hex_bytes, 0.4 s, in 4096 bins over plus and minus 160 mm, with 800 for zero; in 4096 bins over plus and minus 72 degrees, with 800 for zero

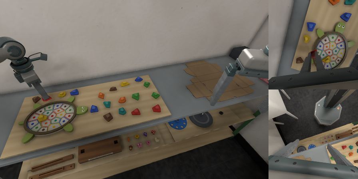R 315 309 247, 0 100 0, -98 0 20, 128. L -456 488 445, 0 100 1, 69 0 -73, 17. Base. Camera 572, 0 71 71, 100 0 0

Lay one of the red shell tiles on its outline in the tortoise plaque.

80080080080080080000076A9698007F5806433FF7800800800
